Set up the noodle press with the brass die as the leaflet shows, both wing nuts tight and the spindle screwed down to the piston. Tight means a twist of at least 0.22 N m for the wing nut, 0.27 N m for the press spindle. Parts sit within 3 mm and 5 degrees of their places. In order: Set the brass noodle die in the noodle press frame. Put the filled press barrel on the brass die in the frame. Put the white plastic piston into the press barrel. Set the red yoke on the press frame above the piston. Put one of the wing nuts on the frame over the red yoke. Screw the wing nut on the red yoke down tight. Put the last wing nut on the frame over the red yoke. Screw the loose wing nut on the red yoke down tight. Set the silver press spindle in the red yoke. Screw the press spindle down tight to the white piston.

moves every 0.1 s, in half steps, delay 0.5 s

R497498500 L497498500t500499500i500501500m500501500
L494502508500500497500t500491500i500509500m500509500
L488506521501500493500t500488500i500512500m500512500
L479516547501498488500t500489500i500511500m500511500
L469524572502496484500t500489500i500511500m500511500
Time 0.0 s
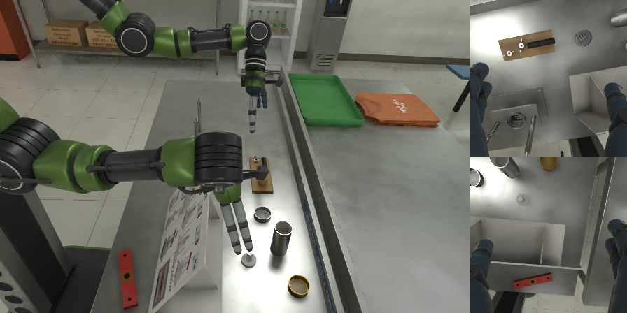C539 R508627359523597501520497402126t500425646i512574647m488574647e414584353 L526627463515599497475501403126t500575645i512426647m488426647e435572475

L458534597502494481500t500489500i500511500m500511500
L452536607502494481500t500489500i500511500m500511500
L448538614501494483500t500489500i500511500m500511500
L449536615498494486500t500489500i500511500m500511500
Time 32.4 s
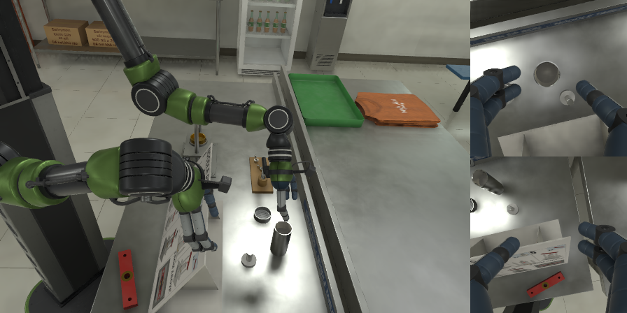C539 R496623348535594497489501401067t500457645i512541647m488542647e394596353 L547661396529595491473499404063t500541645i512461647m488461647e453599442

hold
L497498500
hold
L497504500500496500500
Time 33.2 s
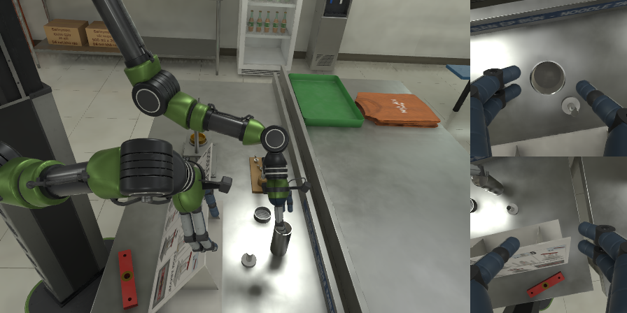C539 R496623348535594497489501401067t500457645i512541647m488542647e394596353 L546670396529596493477500403063t500541645i512461647m488461647e453599442

L498542499500492500500
L498548499
L497548500
L496536499
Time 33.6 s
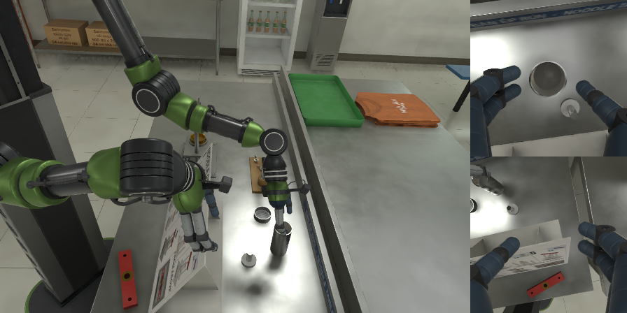C539 R496623348535594497489501401067t500457645i512541647m488542647e394596353 L546673396529596495482500402063t500541645i512461647m488461647e453599441

L496518499
hold
hold
L497498500
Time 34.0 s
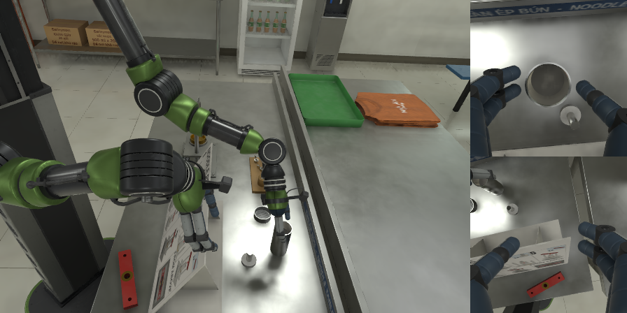C539 R496623348535594497489501401067t500457645i512541647m488542647e394596353 L547682395529596496486500401063t500541645i512461647m488461647e456598440

hold
Lt500496500i500504500m500504500
Lt500495500i500505500m500505500
L497498500t500495500i500505500m500505500
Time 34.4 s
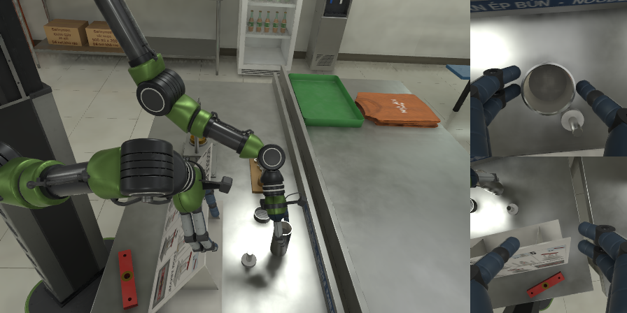C539 R496623348535594497489501401067t500457645i512541647m488542647e394596353 L547684395529596496486500401063t500541645i512461647m488461647e457597440

Lt500495500i500505500m500505500
Lt500495500i500505500m500505500
Lt500495500i500505500m500505500
Lt500499500i500505500m500505500
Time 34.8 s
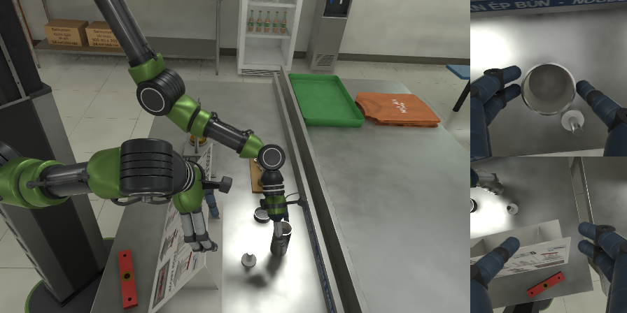C539 R496623348535594497489501401067t500457645i512541647m488542647e394596353 L547684395529596496486500401058t500538646i512463647m488463647e457597440

Lt500499500i500501500m500501500
Lt500491498i500506499m500506499
Lt500483495i500511497m500511497
L497496500t500479494i500515496m500515496
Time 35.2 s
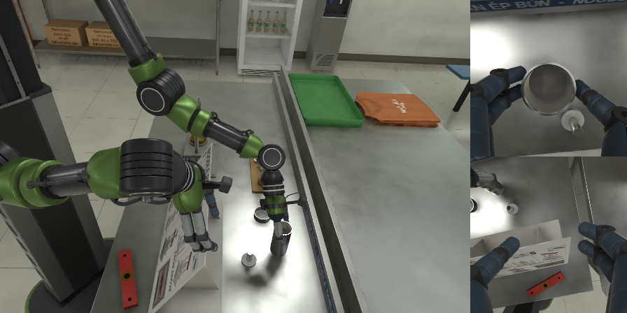C539 R496623348535594497489501401067t500457645i512541647m488542647e394596353 L547684395529596496486500401048t500533646i512468647m488468647e457597440

L497488500m500515496
L495476506500498500500i500516496m500516496
L490466523500494500500
L481458544500490500500
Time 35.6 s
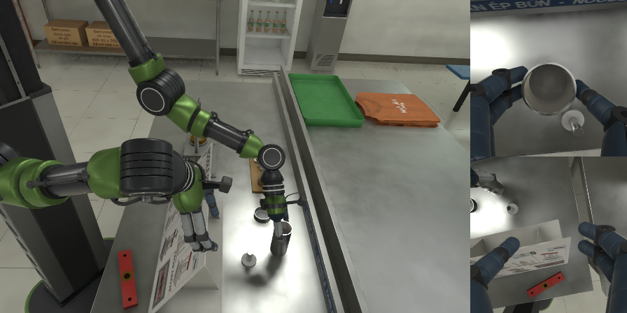C539 R496623348535594497489501401067t500457645i512541647m488542647e394596353 L547684395529596496486500401046t500532645i512469647m488469647e457597440

L469452572500484500500
L461450593500480500500
L454450609500476500500
L450452613501474498500
